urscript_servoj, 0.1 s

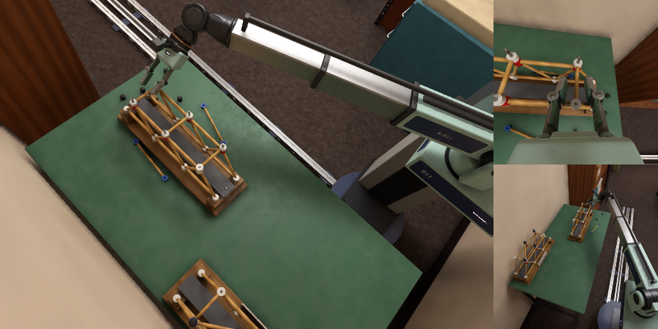R joints 65 94 234 234 48 -71 101, 616 -849 222, 79 -3 -61, 6 -99 13, 30. Torso joints 627. Base. Camera 899 -334 1012, -35 -17 -92, -68 72 12
servoj([1.1414, 1.6391, 0.234, 0.234, 0.8413, -1.2474, 1.7569])
rq_move(176)
set_torso([0.627])
set_base([0.000, 0.000, 0.0000])

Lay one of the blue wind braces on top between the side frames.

servoj([1.1066, 1.6683, 0.230, 0.230, 0.7093, -1.2306, 1.4923])
